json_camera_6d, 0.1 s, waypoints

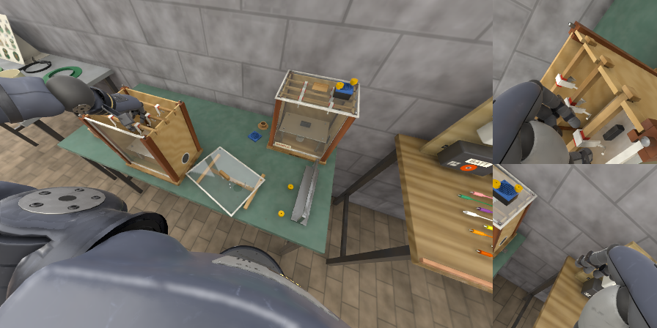R 491 -103 242, 0 55 83, 36 -78 52, 96, tips 15 -12 123, 21 106 124, 4 106 125, -13 107 122, -28 104 102. L -379 -140 571, -30 42 86, -36 78 -51, 16, tips 15 -25 124, 15 -68 126, 7 -44 67, -10 -41 60, -22 -40 54. Base. Head 21 56. Camera 1419, 0 -55 -83
{"right": {"position": [0.491, -0.103, 0.242], "rotation": [-0.934, -0.297, 0.197, 0.357, -0.778, 0.517], "gripper": 0.096, "thumb": [0.015, -0.012, 0.123], "index": [0.021, 0.106, 0.124], "middle": [0.004, 0.106, 0.125], "ring": [-0.013, 0.107, 0.122], "little": [-0.028, 0.104, 0.102]}, "left": {"position": [-0.379, -0.140, 0.571], "rotation": [0.883, 0.462, 0.079, -0.362, 0.779, -0.512], "gripper": 0.016, "thumb": [0.015, -0.025, 0.124], "index": [0.015, -0.068, 0.126], "middle": [0.007, -0.044, 0.067], "ring": [-0.010, -0.041, 0.060], "little": [-0.022, -0.040, 0.054]}, "base": [0.000, 0.000, 0.000], "head": [0.365, 0.985]}

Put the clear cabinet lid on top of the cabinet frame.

{"right": {"position": [0.492, -0.102, 0.242], "rotation": [-0.934, -0.297, 0.197, 0.357, -0.778, 0.517], "gripper": 0.096, "thumb": [0.015, -0.012, 0.123], "index": [0.021, 0.106, 0.124], "middle": [0.004, 0.106, 0.125], "ring": [-0.013, 0.107, 0.122], "little": [-0.028, 0.104, 0.102]}, "left": {"position": [-0.379, -0.140, 0.571], "rotation": [0.883, 0.462, 0.079, -0.362, 0.779, -0.512], "gripper": 0.016, "thumb": [0.015, -0.025, 0.124], "index": [0.015, -0.068, 0.126], "middle": [0.006, -0.044, 0.071], "ring": [-0.010, -0.041, 0.063], "little": [-0.022, -0.040, 0.056]}, "base": [0.000, 0.000, 0.000], "head": [0.363, 0.984]}
